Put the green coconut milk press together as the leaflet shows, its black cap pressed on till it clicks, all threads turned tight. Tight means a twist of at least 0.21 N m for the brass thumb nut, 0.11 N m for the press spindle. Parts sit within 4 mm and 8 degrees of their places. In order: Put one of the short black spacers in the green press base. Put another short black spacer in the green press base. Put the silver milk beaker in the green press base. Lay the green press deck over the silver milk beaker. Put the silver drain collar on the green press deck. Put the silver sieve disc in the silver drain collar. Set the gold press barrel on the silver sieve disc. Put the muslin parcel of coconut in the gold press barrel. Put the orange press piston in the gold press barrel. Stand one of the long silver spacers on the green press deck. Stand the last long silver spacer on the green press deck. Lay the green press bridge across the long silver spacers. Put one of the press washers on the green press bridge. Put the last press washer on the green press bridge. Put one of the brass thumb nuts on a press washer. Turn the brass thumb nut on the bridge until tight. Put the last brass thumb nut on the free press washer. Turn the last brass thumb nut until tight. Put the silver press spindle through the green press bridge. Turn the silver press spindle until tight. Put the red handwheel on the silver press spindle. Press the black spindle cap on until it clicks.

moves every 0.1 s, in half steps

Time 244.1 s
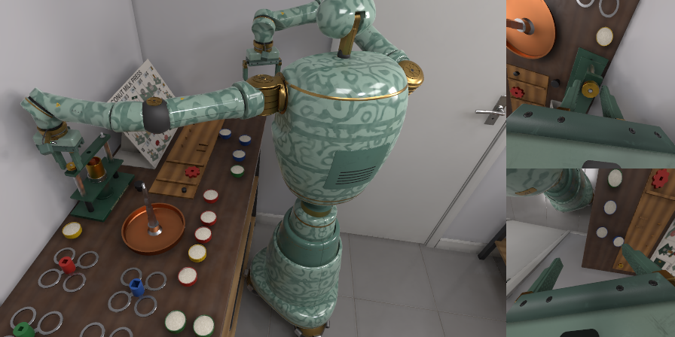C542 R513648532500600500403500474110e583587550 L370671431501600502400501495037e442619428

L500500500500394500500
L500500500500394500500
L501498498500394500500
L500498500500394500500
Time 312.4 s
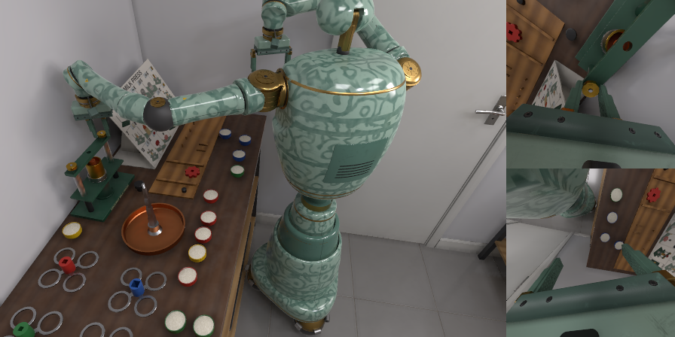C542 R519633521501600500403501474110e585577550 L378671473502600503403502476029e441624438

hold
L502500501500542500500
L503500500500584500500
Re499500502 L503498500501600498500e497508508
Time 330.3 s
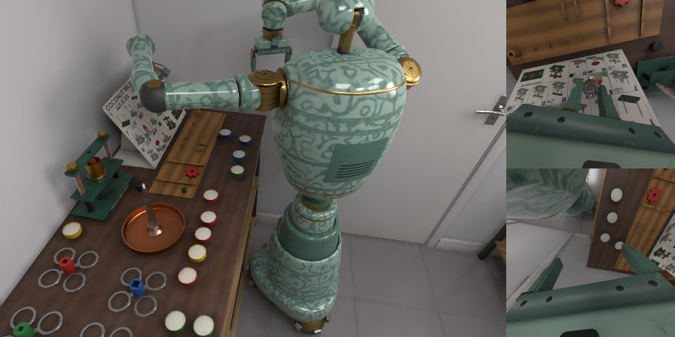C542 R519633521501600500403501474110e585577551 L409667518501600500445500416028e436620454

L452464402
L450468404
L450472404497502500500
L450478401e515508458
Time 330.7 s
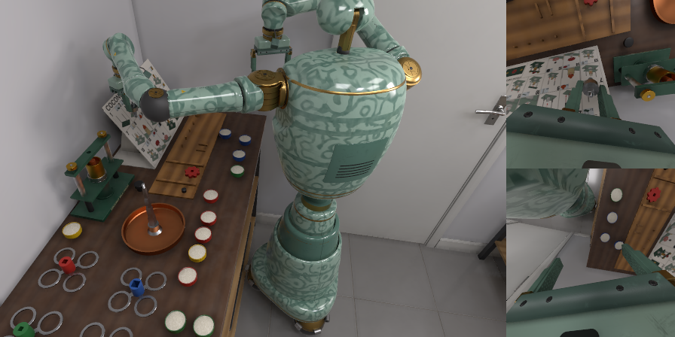C542 R519633521501600500403501474110e585577551 L399661500501600500444500417028e439620442

L451482399e515508464
L451486399500502500500e516508467
Re501494496 L451488399e511506476
L450492401e509506482
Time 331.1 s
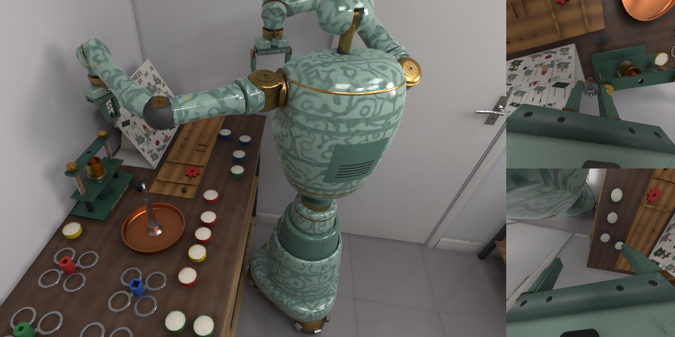C542 R519633521501600500403501474110e585577550 L388658477502600500443501418028e442622435

L452498402e503506490
L454506409499502502500
L458512417
L469512438
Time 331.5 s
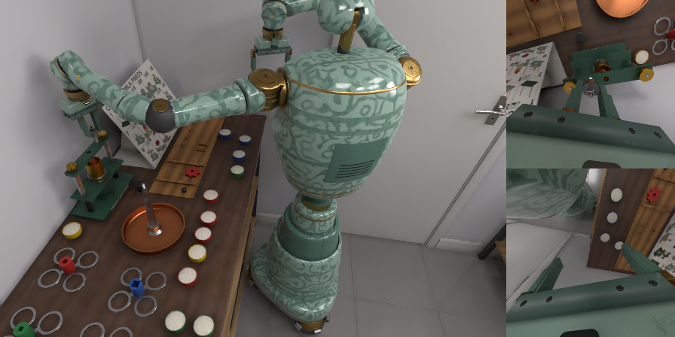C542 R519633521501600500403501474110e585576550 L378659458502600500442501418028e443623434

L481508460
L490502480
hold
hold
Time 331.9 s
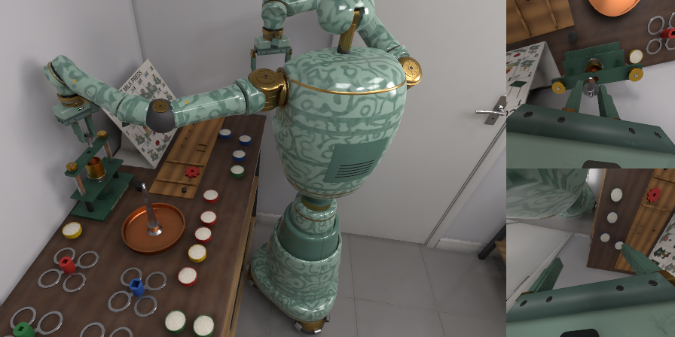C542 R519633521501600500403501474110e585576550 L376660454501600499442500418028e443623434

hold
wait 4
L497500498
L493502492
L490506490500498500500
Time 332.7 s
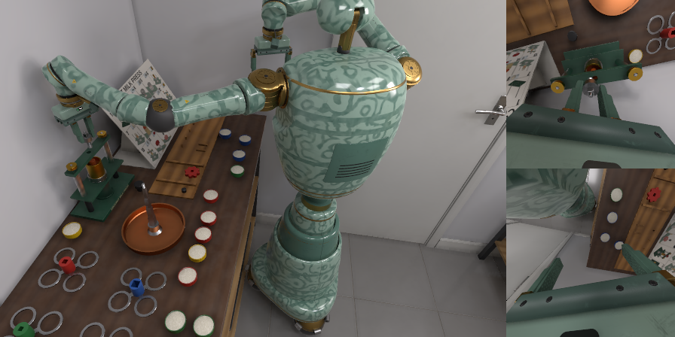C542 R519633521501600500403501474110e585576550 L375660453501600499442500418028e442623435

L490510490
L493512492
L498512496
L501512498
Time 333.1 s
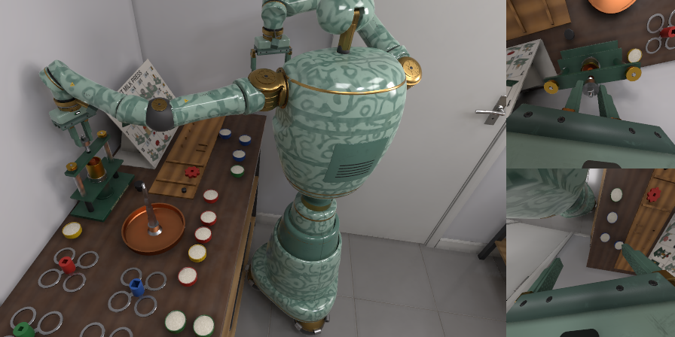C542 R519633521501600500403501474110e585576550 L374663452501600499443500418028e442624436

L503510500
L502508501
L500506500
hold
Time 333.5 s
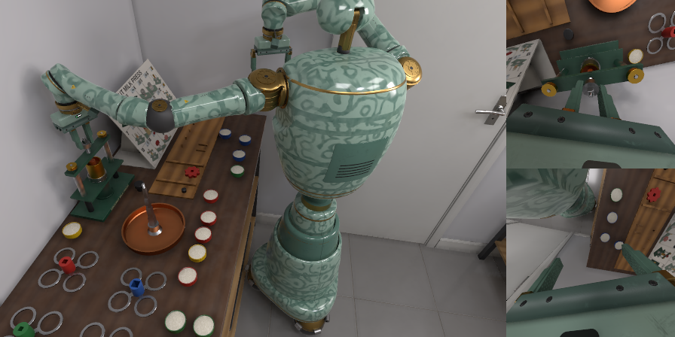C542 R519633521501600500403501474110e585576550 L374665452501600499443500418028e442624435

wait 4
L502498501
hold
hold
L504508501
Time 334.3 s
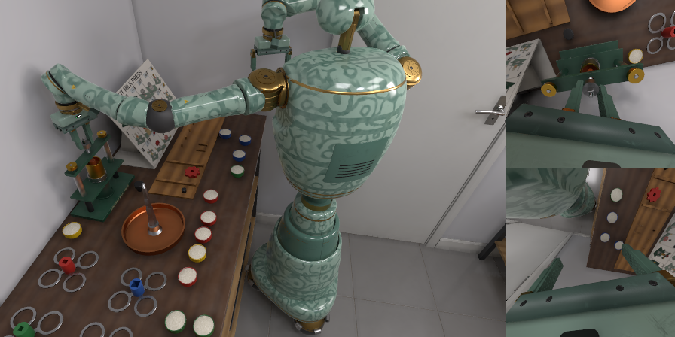C542 R519633521501600500403501474110e585576550 L374666452501600499443500418028e442624435

L503516500
L502516501
L500512503500506500500
L500506503500542500500e500512503
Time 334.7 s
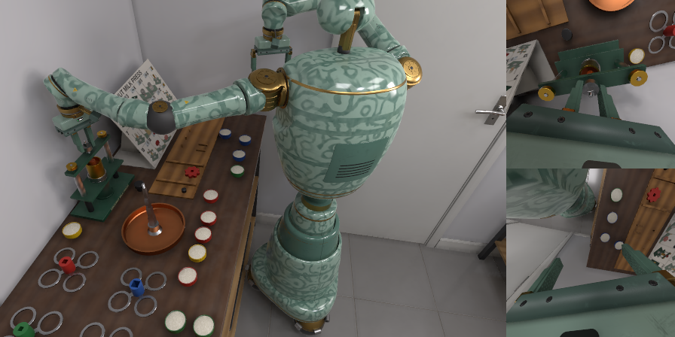C542 R519633521501600500403501474110e585576550 L374668452501600499442499419028e443625435

L500506503501582498500
L500506503501602498500
Re499498502 L500506503501606498500e502514501
L502506501501606498500
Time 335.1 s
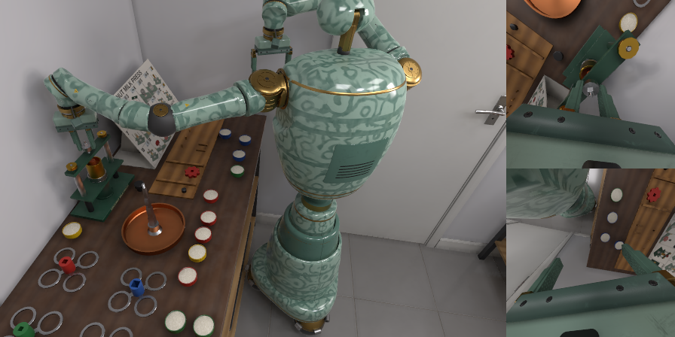C542 R520633521501600500403501474110e585577550 L374668452501600499402500481028e442627436

L500506503501606498500
L500506503501608498500
L500506503503606500500e500516503
L502506501503606500500
